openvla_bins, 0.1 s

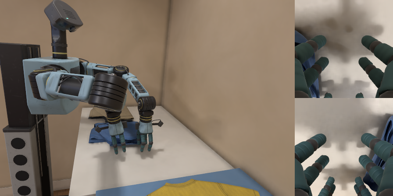R -135 233 848, 11 95 31, -28 -27 92, 47, tips 18 -32 131, 19 32 131, -19 31 131, -19 -32 131. L -17 237 886, -7 96 26, 28 27 -92, 48, tips 19 32 131, 19 -32 131, -19 -32 131, -19 32 131. Base. Camera 492, 7 -96 -26

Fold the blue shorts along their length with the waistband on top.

128 121 127 128 128 128 108 128 128 128 128 128 128 128 128 128 128 128 128 129 122 127 128 128 128 108 128 128 128 128 128 128 128 128 128 128 128 128 128 128 128
